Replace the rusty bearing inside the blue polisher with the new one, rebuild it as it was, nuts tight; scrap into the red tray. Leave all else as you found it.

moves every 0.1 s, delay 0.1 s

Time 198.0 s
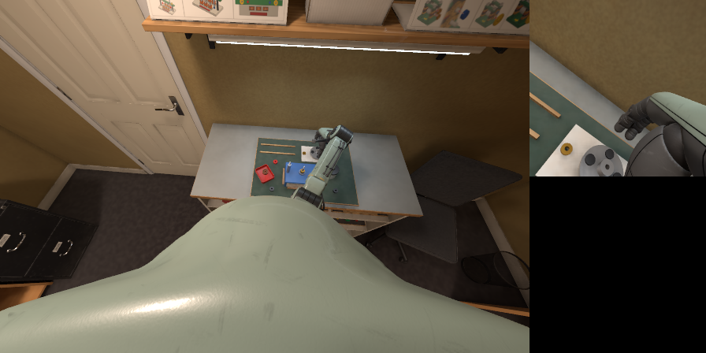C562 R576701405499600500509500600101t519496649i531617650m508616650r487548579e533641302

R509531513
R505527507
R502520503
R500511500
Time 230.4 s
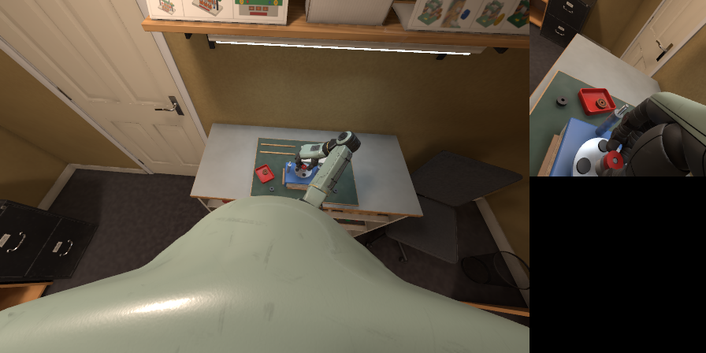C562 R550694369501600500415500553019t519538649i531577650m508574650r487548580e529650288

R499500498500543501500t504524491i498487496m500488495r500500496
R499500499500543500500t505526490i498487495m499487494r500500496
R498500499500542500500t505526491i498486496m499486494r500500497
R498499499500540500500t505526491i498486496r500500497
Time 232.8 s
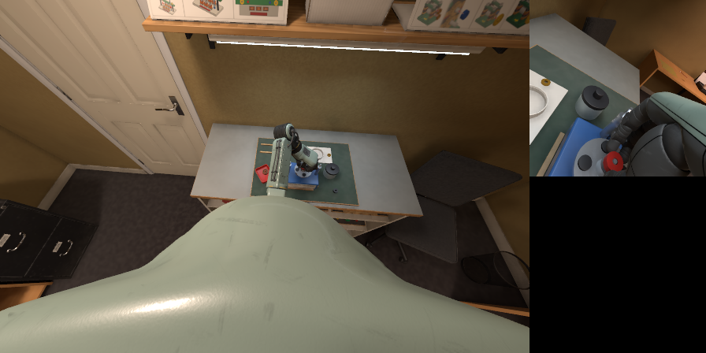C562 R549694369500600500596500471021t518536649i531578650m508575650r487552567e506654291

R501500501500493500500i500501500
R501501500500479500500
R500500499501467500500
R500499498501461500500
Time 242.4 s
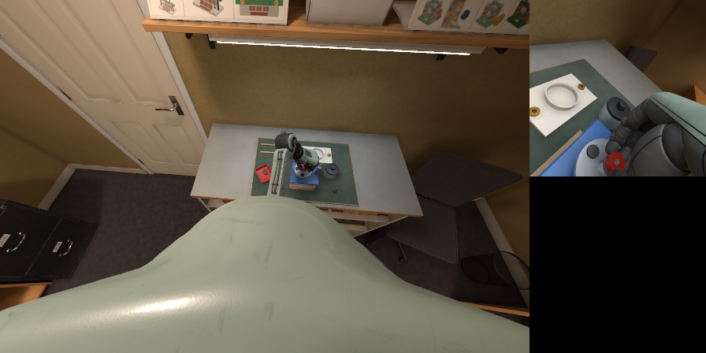C562 R550695369500600501600500494015t513539648i531572649m509574650r487552567e505657283

R500499500500515500500t502499500i500501500m500500499
R500500501500485500500i500501500m500502500
R500500500500467500500t503500500i499501500m500502500
R500499500500461500500t503499500i500502500m500502500
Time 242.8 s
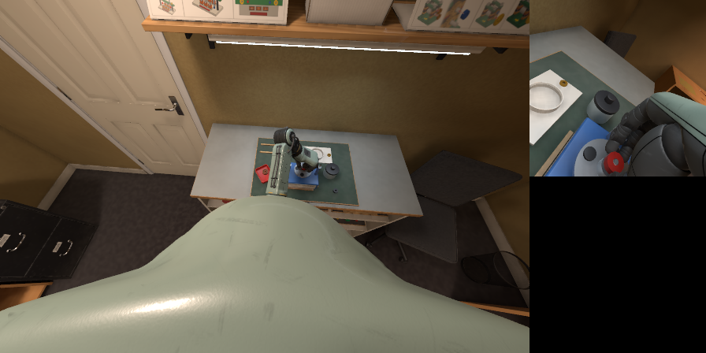C562 R549695369500600500600500503020t514536648i532574650m508576650r487551567e505658281

R500500500500461500500t502497500i500504500m500504500
R500501500500462500500m500503500
R500500500501464500500r500500501
R500500499501466500500t502500500i499500500r500498506
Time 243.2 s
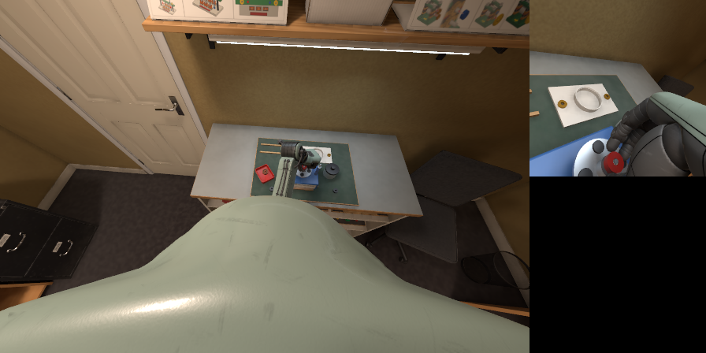C562 R550695369500600499582500557026t516533648i532578650m508579650r487551568e505662269

R500500499501467500500t503500500r500497508
R500500499501467501500i499500500r500498508
R500500500501468501500t502500500i500501500m500499500r500500507
R501500501501470500500t501503500i500497500m500496500
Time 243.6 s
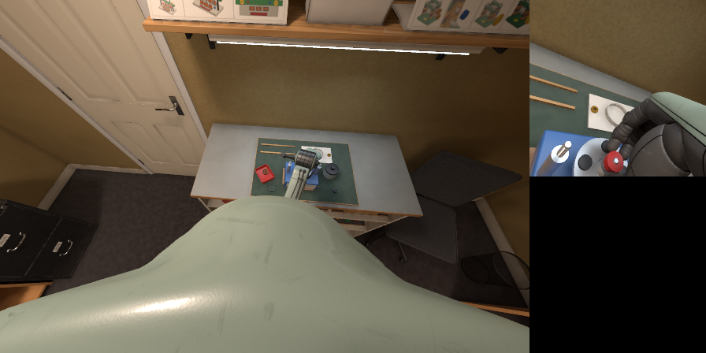C562 R550695369500600500545500589026t518533648i531578650m508579650r487548577e507663265

R501500500500472500500t501507500i500494500m500495500
R500500500500480500500t501509500i500491500m500495500
Rt500498500i500501500m500498500
R500500500500498501500t501509497i499497498m499495498r500500498
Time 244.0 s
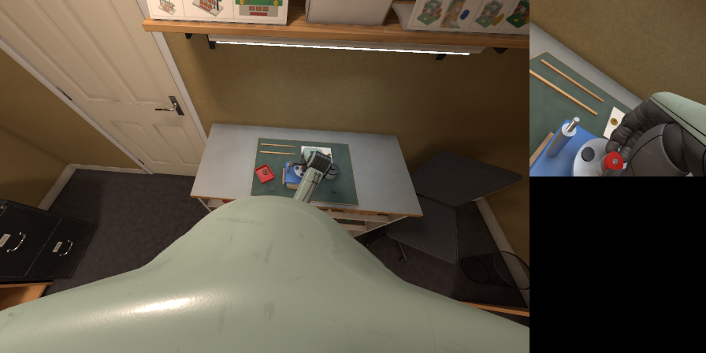C562 R550695369501600500518500598019t520536649i531574650m508574650r487549580e509662266

Rt501520493i498492497m499491496r500500496
hold
Ri499491498r500500496
R500499500500506500500t501519494m500491496r500500497
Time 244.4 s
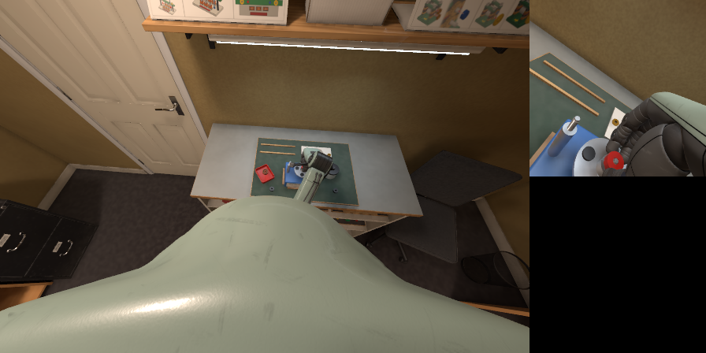C562 R550695369500600500517500599016t520538648i531574650m508573650r487549575e510662266

R500500500500516500500i498491497r500500497
R499500500500523500500t501521493i498490496r500501497
R500499500500527500500t503521493m500491496r500501497
R500499500500529500500t505522493m500490496r500501497
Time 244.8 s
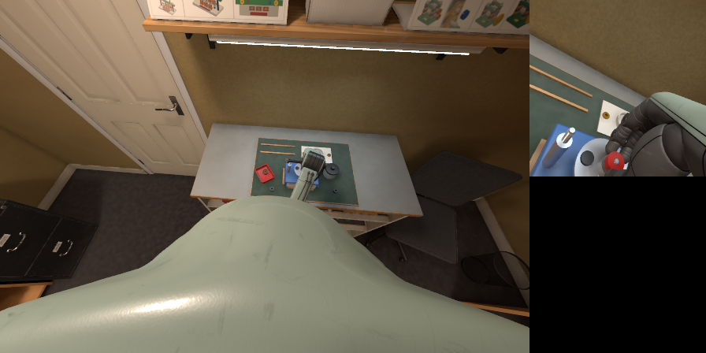C562 R550695369499600500547500589015t515539648i531572649m508574650r487550571e507663265

R501499500500531499500t508523492m499488495r500501497
R501499499500532499500t511526491i497490497m499486494
R501499499499532500500t513527490i497489496m499485493r500501498
R500499501499534501500i497488496r500501499
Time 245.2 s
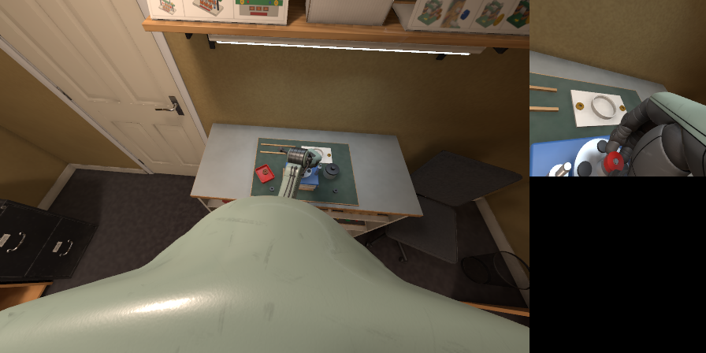C562 R550695369500600500582500558012t512541647i532573649m508571648r487551568e505662268

R499499502500536500500t514526491i497486495m499490496
R499499502500537500500
R499499501499539500500t520526491m499490496
R498498503499532500500t513526491i497485495m500489495
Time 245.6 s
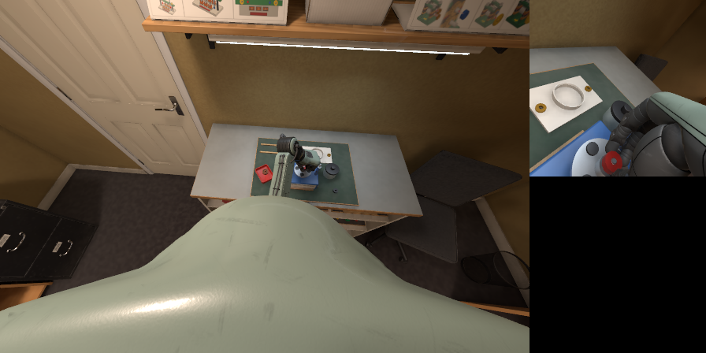C562 R550695368500600501600500505006t509544646i532573649m507565646r487551568e505659280

R499498505499520500500
R499498505500513501500
R499498505500511501500
R499498505500510501500
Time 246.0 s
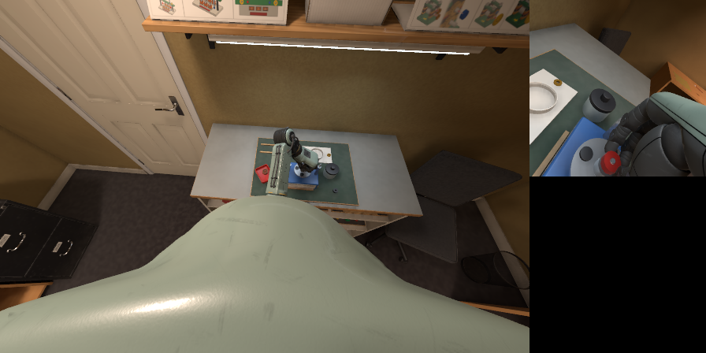C562 R550695368501600501598499481001t506548644i532572649m508565646r487551568e505656287

R499499505500510501500
R499498505500507501500
hold
hold
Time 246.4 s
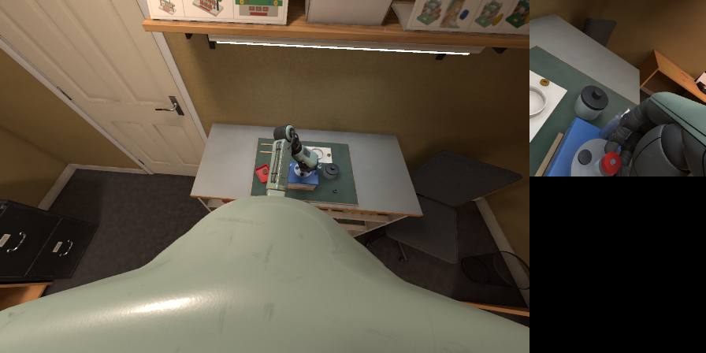C562 R550695368501600501596499471001t505548644i532572649m508565646r487551568e505655290

Rm499492497
Rt516511497i497492497m499498499r500499503
R499497504t512495502i499502500m500508502r500499506
Rt511486504i500508501m501514503r500497511
Rt512485504i499508500m501514503
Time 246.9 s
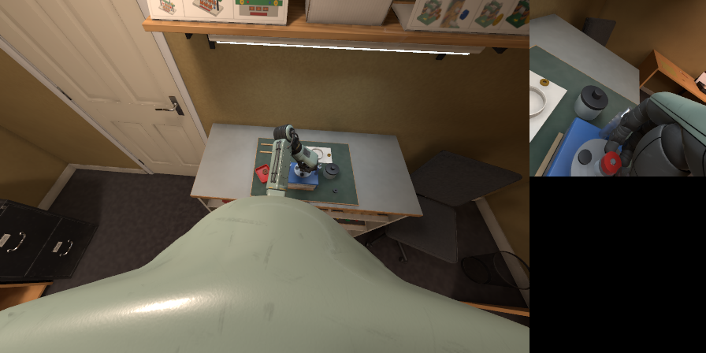C562 R550694369501600501596499471015t509540646i532576650m508573648r487549574e505655290

R500499503t514488503i498506500
R500501501499500501500t510493501i499502500m500502500r500500502
R500500500t503499500
R500500500500498500500t498502500i500499500
